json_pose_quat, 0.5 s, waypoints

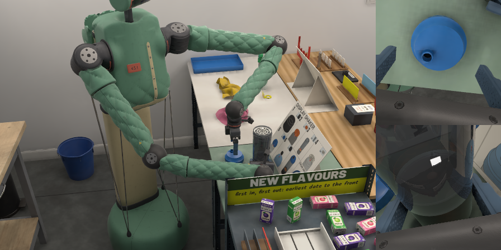R 625 375 831, -74 58 -35, 62 78 0, 79. L 502 304 884, 1 0 -100, 86 -52 1, 110. Base. Camera 1849 -757 2074, -73 43 -53, 53 85 -4
{"right": {"position": [0.625, 0.375, 0.831], "rotation": [0.541, -0.271, -0.774, -0.186], "gripper": 0.079}, "left": {"position": [0.502, 0.304, 0.884], "rotation": [0.001, 0.870, 0.492, 0.004], "gripper": 0.110}, "base": [0.000, 0.000, 0.000]}

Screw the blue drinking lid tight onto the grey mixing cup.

{"right": {"rotation": [0.541, -0.271, -0.774, -0.187], "gripper": 0.072}, "left": {"position": [0.504, 0.305, 0.815], "rotation": [0.000, 0.867, 0.498, 0.002]}}
